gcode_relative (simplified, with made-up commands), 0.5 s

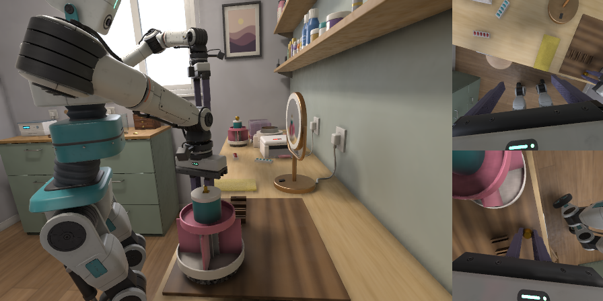R 344 -356 36, 0 0 -100, -69 72 0, 25. L 441 -12 291, 0 0 -100, 0 -100 0, 128. Base. Camera 228 -921 361, 30 92 -25, 94 -33 -5

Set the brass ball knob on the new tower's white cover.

T1 G91 G1 X-3.5 Y-23.5 Z92.4 A0.0 B0.0 C0.0 S18.7
